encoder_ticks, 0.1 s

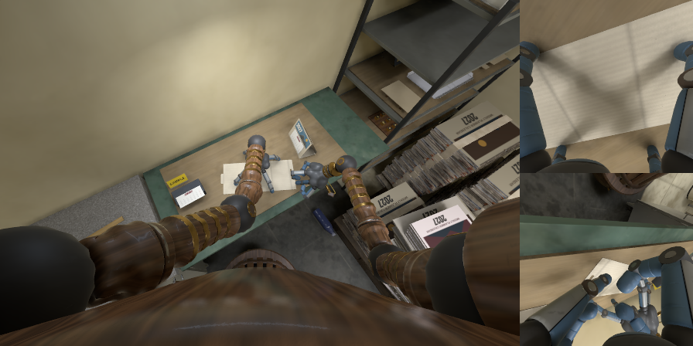R joints 85 17 -92 76 55 -74 -91, 544 -196 58, 6 59 -81, 8 80 59, 14, tips 0 1 179, 34 0 132, 0 34 132, -34 0 132. L joints -52 32 64 49 -31 -67 -53, 628 11 6, 0 0 -100, -54 84 0, 195, tips 0 137 159, 138 -1 162, -2 -138 161, -139 -1 161. Torso joints 737. Camera 97 -3 1100, 43 0 -90, 0 -100 0
3012,2241,1005,2912,2671,1211,1007,14,0,1,179,34,0,132,0,34,132,-34,0,132,1451,2407,2781,2606,1701,1285,1450,195,0,137,159,138,-1,162,-2,-138,161,-139,-1,161,737

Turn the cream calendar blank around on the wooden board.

3012,2241,1005,2913,2671,1210,1008,14,0,0,179,34,0,132,0,34,132,-34,0,132,1477,2415,2757,2577,1697,1296,1391,195,0,136,160,135,-1,163,-1,-138,162,-138,-2,162,736
